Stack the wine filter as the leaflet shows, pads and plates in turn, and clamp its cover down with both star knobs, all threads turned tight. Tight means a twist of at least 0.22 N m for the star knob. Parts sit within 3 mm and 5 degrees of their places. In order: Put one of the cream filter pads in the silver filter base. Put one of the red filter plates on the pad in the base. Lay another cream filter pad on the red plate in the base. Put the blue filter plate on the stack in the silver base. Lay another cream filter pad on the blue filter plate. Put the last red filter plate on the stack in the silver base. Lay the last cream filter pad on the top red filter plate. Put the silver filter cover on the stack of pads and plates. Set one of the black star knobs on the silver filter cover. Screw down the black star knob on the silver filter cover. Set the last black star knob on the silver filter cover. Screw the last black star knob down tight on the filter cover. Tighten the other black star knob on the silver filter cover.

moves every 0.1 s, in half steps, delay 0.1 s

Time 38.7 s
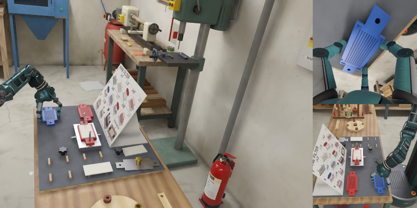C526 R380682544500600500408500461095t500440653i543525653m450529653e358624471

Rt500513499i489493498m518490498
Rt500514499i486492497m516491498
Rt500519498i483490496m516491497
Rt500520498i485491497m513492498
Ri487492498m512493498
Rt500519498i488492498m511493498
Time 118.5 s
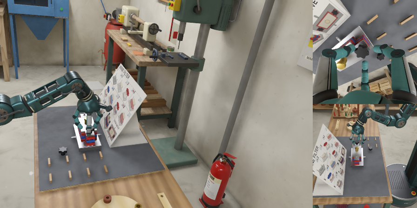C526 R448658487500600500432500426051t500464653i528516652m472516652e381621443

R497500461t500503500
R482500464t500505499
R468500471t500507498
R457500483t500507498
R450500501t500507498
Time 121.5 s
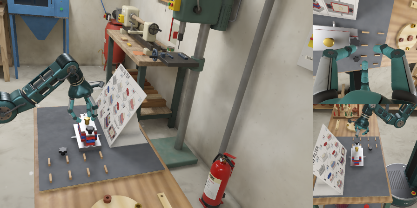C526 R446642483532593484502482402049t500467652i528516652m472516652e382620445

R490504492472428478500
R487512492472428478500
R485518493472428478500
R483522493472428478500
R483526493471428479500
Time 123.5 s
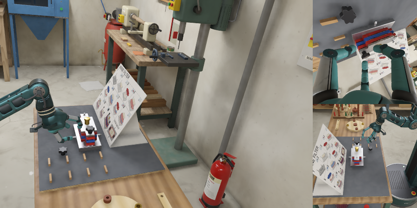C526 R433656477538571559497437578049t500467652i528516652m472516652e356627427

R491510497470428484500
R487512499470426484500
R484514501468426486500
R482514502469426487500
R482516502469426487500
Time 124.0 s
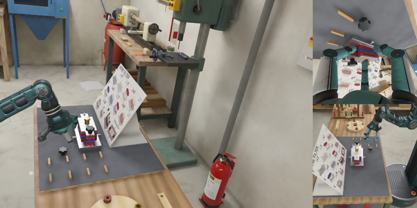C526 R429660477510584553440462571049t500467652i528516652m472516652e358627428

R481518501469426487500
R482520498468428486500
R485520496468428486500
R491520494467428484500
R494520495469430483500
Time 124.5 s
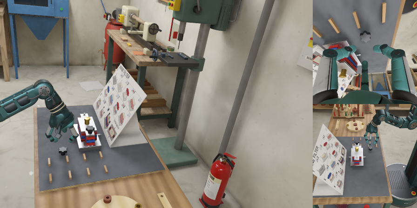C526 R424665476493596528404486526049t500467652i528516652m472516652e359627429

R499520496469436483500
R501520497473442485500
R504520499479456488500
R503524498486470490500
R502516499492484496500
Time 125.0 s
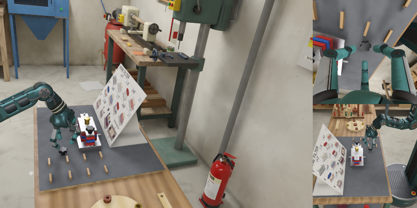C526 R425670474499600502402499478049t500467652i528516652m472516652e358627429

hold
hold
hold
hold
R499516498500498500500
R498532497500496500500
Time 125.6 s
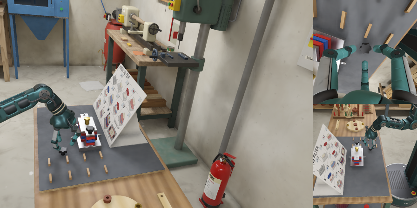C526 R425672474500600500404500474049t500467652i528516652m472516652e357627429

R496538498
R497534499
R500522500
hold
R500500500
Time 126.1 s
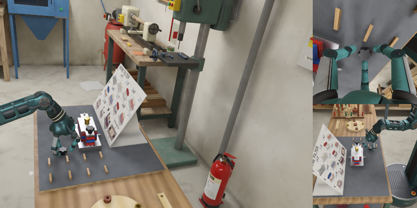C526 R424680474500600500404500472049t500467652i528516652m472516652e356627428

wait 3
Rt500505500i496498500m504498500
Rt500511500i491495500m509495500
Rt500512500i490494500m510494500
Rt500512500i490494500m510494500
Rt500503500i497498500m502499500
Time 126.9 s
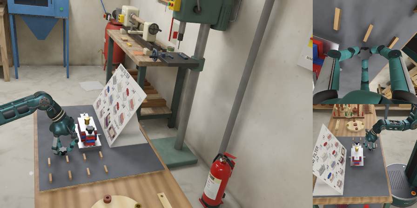C526 R424679474500600500404500472032t500476653i522513652m479512652e356627428

Rt500504497i493496496m506497496
Rt500509494i487492492m512493492
Rt500513493i484491490m515491491
Ri485491492m514492493
Rt500510496i488493494m511493495
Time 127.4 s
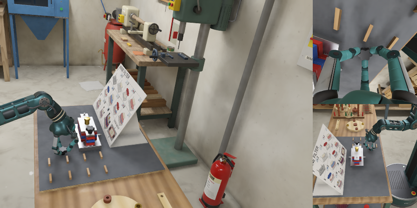C526 R424679474500600500404500472029t500478652i520512652m481511651e356627428

Rt500507497i490494496m509495496
hold
hold
R499474503t500508497
R500446510500498500500
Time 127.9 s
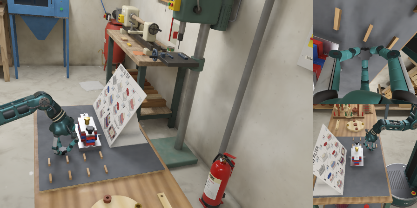C526 R424679474500600500404500472029t500477652i520512652m481511651e356627428

R499420530502490499500
R496410554502484499500
R504410580502478499500
R513420596500476500500t500509496i488493494m511494495
R521430607498474501500t500508497i490494495m509495496
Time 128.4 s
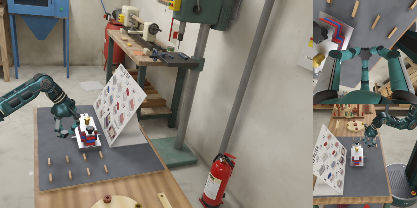C526 R424661484501600501407501463029t500477652i520512652m481511651e362627434

R526438611498474501500
R528452614499474503500
R528466614501474502500
R525492607500476500500t500509497i489493495m510494496
R521518590500480500500t500510496i487492494m511493495
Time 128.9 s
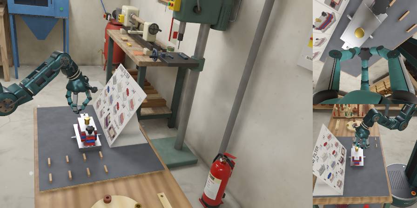C526 R430647512500600500418499442029t500477652i520512652m481511651e378618456

R514536559500488500500t500511495i486491493m513492494
R507540532502494499500t500512495i485491493m514492493
R504528509i485491493
Rt500509496i488492494m511493495
Rt500507497i490493495m509495496
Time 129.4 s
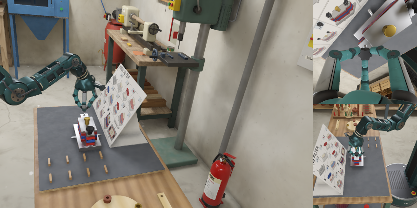C526 R433653526500600499425499434029t500478652i520512652m481511651e382613464

hold
Rt500508497i490493496
Ri490493496
hold
hold
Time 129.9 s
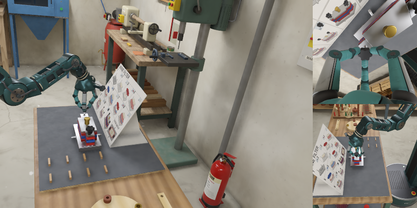C526 R434653526500600499425500434029t500477652i520512652m481511652e382613464

R502506499
R503510498
R502514499
R500512500502498499500
R499512498
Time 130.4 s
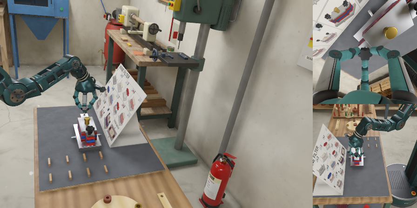C526 R434655526500600499424500434029t500477652i520512652m481511652e382614464

R499512498
R499514498t500509496i488492494m510494495
R499514498498508501500t500511495i487491493m512493494
R499514498499542503500t500512495i486490493m513492494
R499514498499578503500i486491493
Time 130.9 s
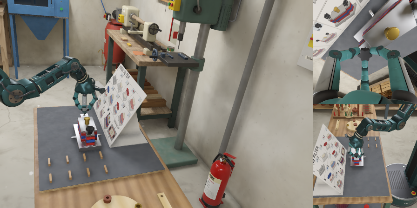C526 R434656526501600501424501435029t500478652i520511651m481511651e382614463

R499514498498600501500i486491493
R497512499498598501500i486491493
R497512499498566501500i486491493
Ri486491493
Ri486490493
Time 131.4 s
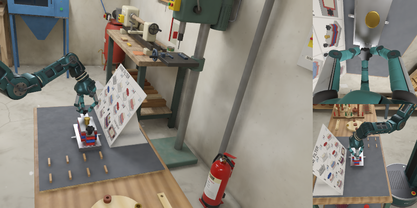C526 R434657525500600500400500499029t500478652i520511651m481511651e381610470

Ri485490493m513492494
Ri485490493m513492494
Rt500510496i488492494m511493495
Rt500508497i490493496m508495497
Ri490493495
Rt500504499i495496498m504497499
Rt500501500i499500500m501500500
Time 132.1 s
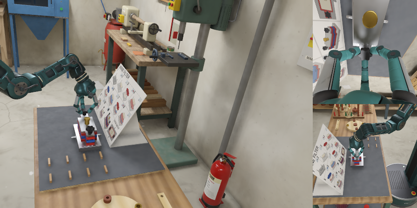C526 R434658525500600500400500501030t500477652i521512652m480511652e381610470

Rt500499500i501500500m499500500
Rt500499499i501501499m499501499
Rt500498499i501501499m498501499
Rt500497500i502501500m498501500
Rt500493500i506503500m494503500
Rt500493501m494503501
Ri503502501m495503501
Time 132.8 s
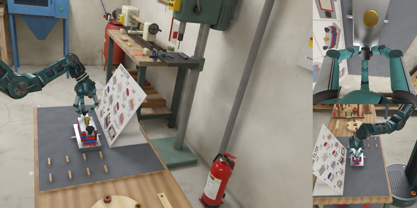C526 R434658526500600500400500501039t500472652i525514652m477513651e381610470

hold
R497500499
R493500500
R487500492
R480500475
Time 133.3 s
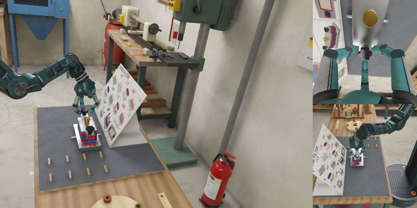C526 R433658526500600500400500501048t500468652i528516653m472516652e381610470

R471500469
R463500475
R456502489
R455502505t500505499
R457502522t500506499
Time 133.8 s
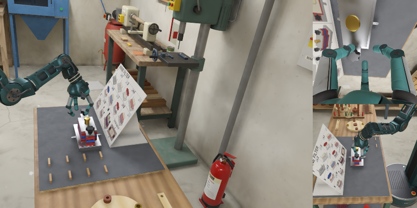C526 R427658520500600500400500502051t500463653i528516653m472516652e376615465

R467500540t500507498
R484500555
R506502554
R522502543t500497501
R536500528t500495502
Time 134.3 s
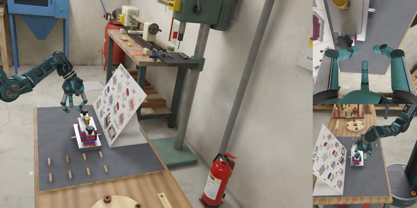C526 R420658526500600500400500502045t500472651i528516653m472516652e375613470

R543500509t500495502
R542500493t500497501
R534500479
R528500466t500497501
R513500459
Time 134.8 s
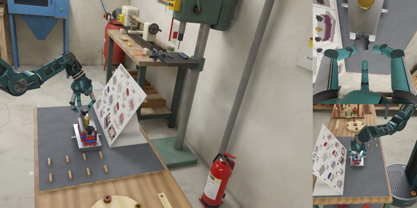C526 R429658530500600500400500501047t500469652i528516653m472516652e380609473

R495502455t500499500
R478500462
R467500474
R460500488t500503499
R456500503t500505499
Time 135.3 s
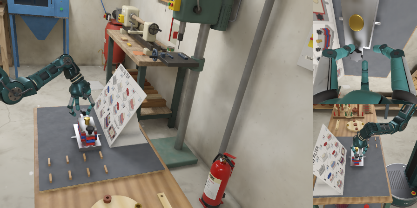C526 R428658521500600500400500501051t500463653i528516653m472516652e377614466

R459500521t500507498
R467500540t500508498
R483500556
R504500558
R523502545
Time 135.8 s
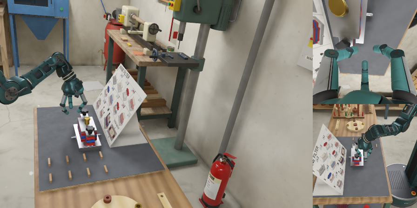C526 R420658525500600500400500502045t500472651i528516653m472516652e374614468

R536500528t500496502
R542500508t500496502
R542498493t500496501
R536500478
R528500466t500496501
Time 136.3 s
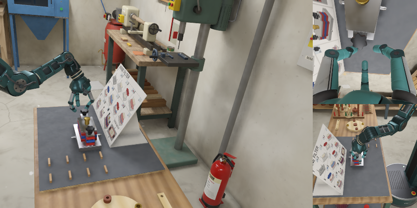C526 R427658531500600500400500501047t500470652i528516653m472516652e379609473

R513500459
R497500456t500499500
R479500463
R467500474t500501499
R459502490t500503499
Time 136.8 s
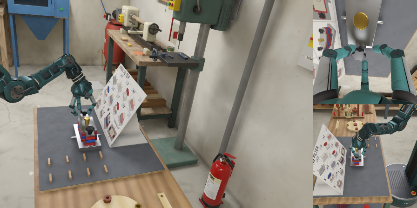C526 R430658522500600501400500501051t500464653i528516653m472516652e378613467

R455502505t500506499
R457500522t500508499
R467500540t500508499
R484500555t500506499
R506500554
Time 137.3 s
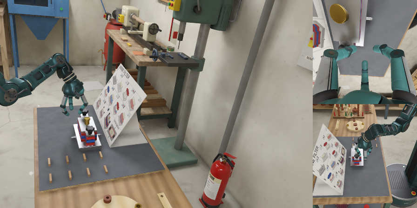C526 R420658522500600500400500502046t500470652i528516653m472516652e374615466

R525502543t500498500
R536500528t500495501
R540498509t500496501
R542498493t500495501
R536500478t500494501
